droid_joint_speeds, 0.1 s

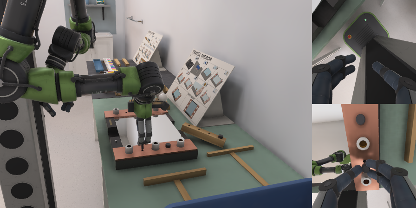R joints -4 -31 122 40 -88 93, 264 -139 81, 0 0 -100, 0 -100 0, 7, tips 0 -12 145, 12 12 146, -12 13 146. L joints -99 -32 134 24 -72 139, 7 1 151, 4 0 -100, -75 -66 -3, 33, tips 0 25 145, 12 -24 147, -12 -24 146. Torso joints 717. Base. Camera 90 -871 505, 27 89 -37, 96 -28 3

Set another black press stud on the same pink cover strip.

[0.13, 0.04, -0.10, 0.12, -0.08, -0.11, 1.00, 0.000, 0.000, 0.000, 0.000, 0.000, 0.000, 0.000, 0.000, 0.000, 0.00, 0.00, 0.00, 0.00, 0.00, 0.00, 0.74, 0.000, 0.000, 0.000, 0.000, 0.000, 0.000, 0.000, 0.000, 0.000, 0.000, 0.000, 0.000, 0.00]
